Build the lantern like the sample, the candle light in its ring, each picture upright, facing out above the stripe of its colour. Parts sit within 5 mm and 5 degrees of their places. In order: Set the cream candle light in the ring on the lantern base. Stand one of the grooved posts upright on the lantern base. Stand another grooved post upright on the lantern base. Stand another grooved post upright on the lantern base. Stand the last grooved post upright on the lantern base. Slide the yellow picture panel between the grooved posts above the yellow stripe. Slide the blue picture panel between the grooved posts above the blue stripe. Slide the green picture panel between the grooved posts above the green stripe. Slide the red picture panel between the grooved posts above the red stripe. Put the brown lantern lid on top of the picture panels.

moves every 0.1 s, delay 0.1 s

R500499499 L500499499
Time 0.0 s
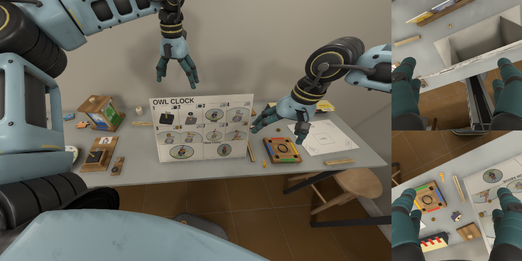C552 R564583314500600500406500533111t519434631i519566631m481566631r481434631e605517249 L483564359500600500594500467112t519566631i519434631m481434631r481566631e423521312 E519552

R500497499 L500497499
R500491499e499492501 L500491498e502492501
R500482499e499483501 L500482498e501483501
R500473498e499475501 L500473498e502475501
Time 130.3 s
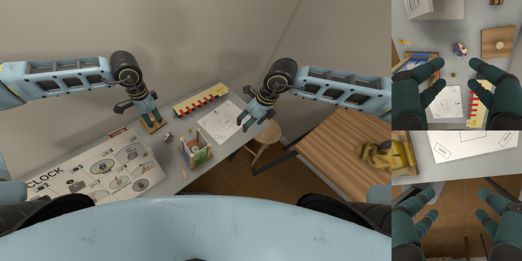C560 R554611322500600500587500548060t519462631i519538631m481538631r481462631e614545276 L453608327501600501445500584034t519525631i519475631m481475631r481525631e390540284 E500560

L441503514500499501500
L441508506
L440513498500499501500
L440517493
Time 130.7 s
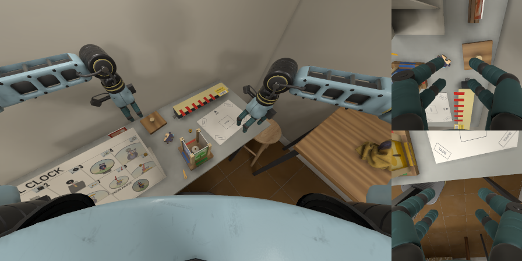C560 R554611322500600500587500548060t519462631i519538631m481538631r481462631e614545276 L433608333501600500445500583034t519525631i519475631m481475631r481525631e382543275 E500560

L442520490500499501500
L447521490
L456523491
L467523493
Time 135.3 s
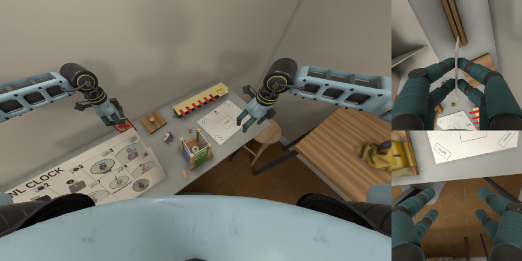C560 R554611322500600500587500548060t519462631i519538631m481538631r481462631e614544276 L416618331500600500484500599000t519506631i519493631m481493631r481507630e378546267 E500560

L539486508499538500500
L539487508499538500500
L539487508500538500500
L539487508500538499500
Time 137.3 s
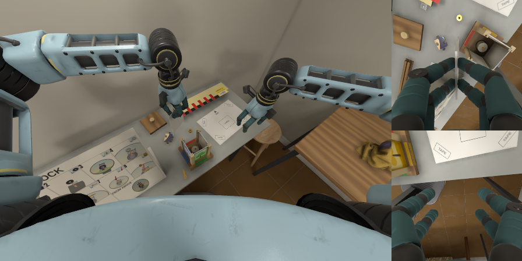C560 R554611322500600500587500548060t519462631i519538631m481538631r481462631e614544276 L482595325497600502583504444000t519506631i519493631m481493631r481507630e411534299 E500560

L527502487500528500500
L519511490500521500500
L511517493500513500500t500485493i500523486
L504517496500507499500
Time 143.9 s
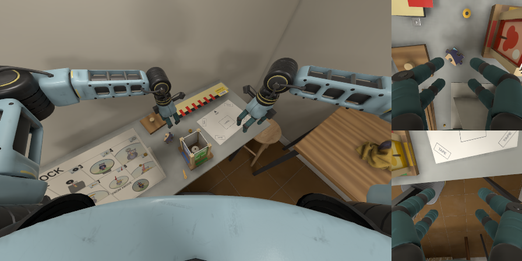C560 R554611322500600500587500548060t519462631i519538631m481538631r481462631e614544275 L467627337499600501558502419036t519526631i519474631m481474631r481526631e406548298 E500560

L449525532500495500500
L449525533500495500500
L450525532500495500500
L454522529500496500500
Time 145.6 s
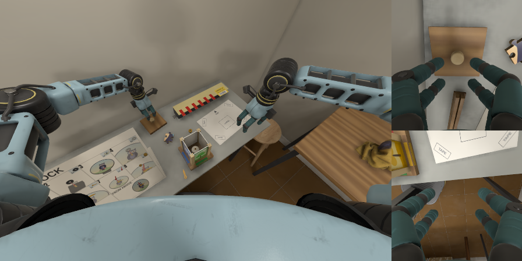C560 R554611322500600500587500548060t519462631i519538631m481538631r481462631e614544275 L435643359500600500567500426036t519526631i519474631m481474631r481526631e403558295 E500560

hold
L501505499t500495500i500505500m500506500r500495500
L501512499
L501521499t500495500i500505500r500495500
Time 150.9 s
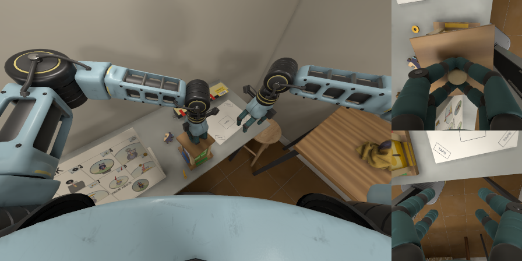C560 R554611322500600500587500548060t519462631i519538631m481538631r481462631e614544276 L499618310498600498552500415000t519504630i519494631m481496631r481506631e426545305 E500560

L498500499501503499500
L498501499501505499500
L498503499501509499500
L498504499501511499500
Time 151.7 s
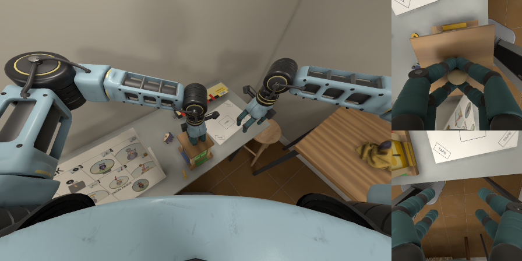C560 R554611322500600500587500548060t519462631i519538631m481538631r481462631e614545276 L498621310500600500538500408000t519504630i519494631m481496631r481506631e425547305 E500560

L499500499
hold
hold
hold
L499501499
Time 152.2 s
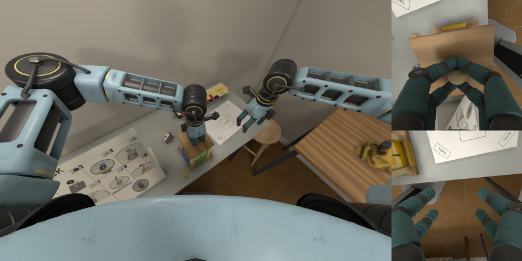C560 R554611322500600500587500548060t519462631i519538631m481538631r481462631e614546276 L498621310500600501537501407000t519504630i519494631m481496631r481506631e424547305 E500560

L500503499
L500505499
L500507499
L499508499
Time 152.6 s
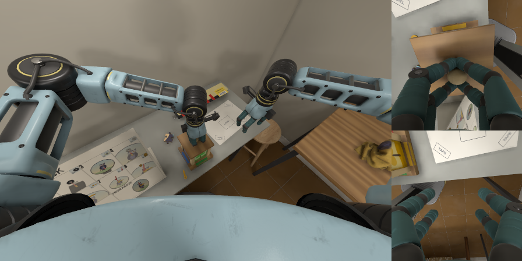C560 R554611322500600500587500548060t519462631i519538631m481538631r481462631e614546276 L499622310500600501537501407000t519504630i519494631m481496631r481506631e425547305 E500560

L499507499
L499506499
hold
hold
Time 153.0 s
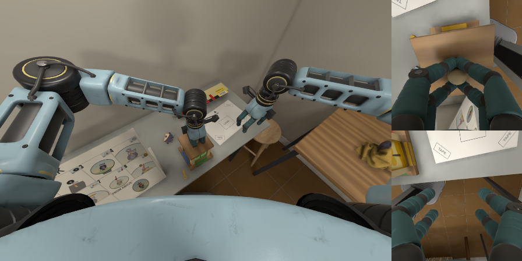C560 R554611322500600500587500548060t519462631i519538631m481538631r481462631e614546276 L499625310500600501537501407000t519504630i519494631m481496631r481506631e425549305 E500560

hold
L499499499t499491495i500517491m500518490r500483491
L499498499t499509501i500496499m500496499r500503499
L499496499t499528502i500472501m500471501r500528501
L499492499t499533501i500464501m500463500r500533501
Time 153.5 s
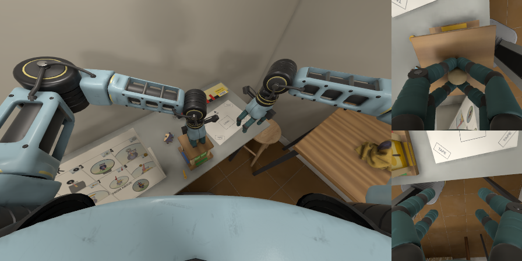C560 R554611322500600500587500548060t519462631i519538631m481538631r481462631e614546276 L499625310500600501537501407001t519509631i519492630m481493631r481508631e425549305 E500560

L499484499t500530499i500467500m500466499r500533500
L499476499t500516499i500482499m500481499r500518499
L499466499t500506499i500493499m500492499r500508499e496480498
L499458499m500498500
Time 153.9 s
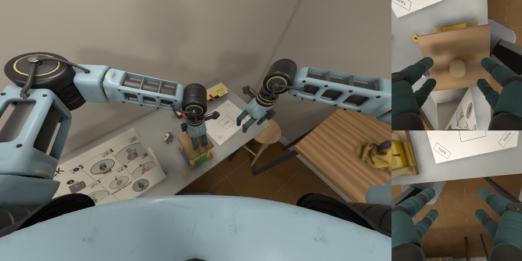C560 R554611322500600500587500548060t519462631i519538631m481538631r481462631e614546276 L498619310500600501537501407069t519543631i519458631m481458631r481542631e424546305 E500560

L499455499
L499457499
L499468498
L499479498
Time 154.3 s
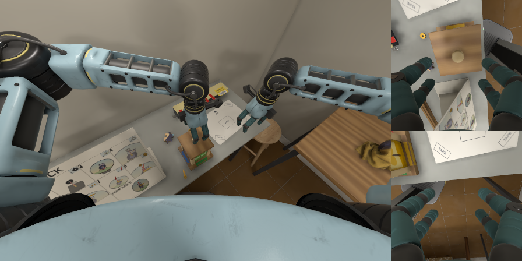C560 R554610322500600500587500548060t519462631i519538631m481538631r481462631e614545276 L498603311500600501537501407070t519543631i519457631m481457631r481543631e423538304 E500560

L499490499
hold
hold
hold
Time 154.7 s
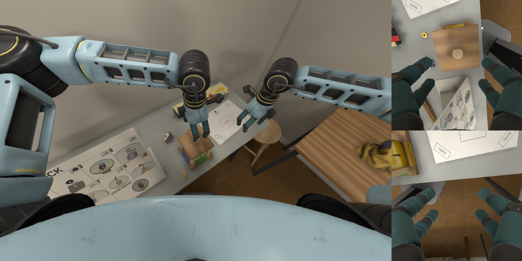C560 R554610322500600500587500548060t519462631i519538631m481538631r481462631e614545276 L498599310500600501537501407070t519543631i519457631m481457631r481543631e423536303 E500560

hold
hold
hold
hold
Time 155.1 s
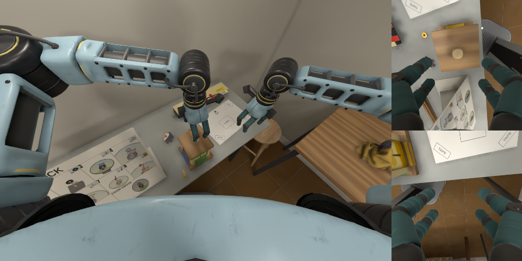C560 R554610322500600500587500548060t519462631i519538631m481538631r481462631e614545276 L498599310500600501537501407070t519543631i519457631m481457631r481543631e423536303 E500560

hold
hold
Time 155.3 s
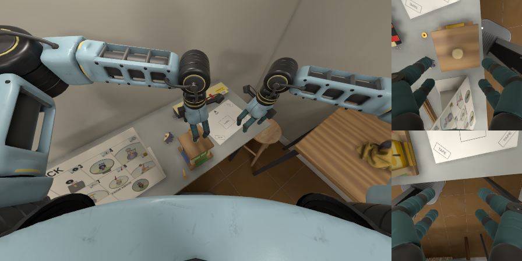C560 R554610322500600500587500548060t519462631i519538631m481538631r481462631e614545276 L498599310500600501537501407070t519543631i519457631m481457631r481543631e423536303 E500560

hold
hold
hold
L499499499
done
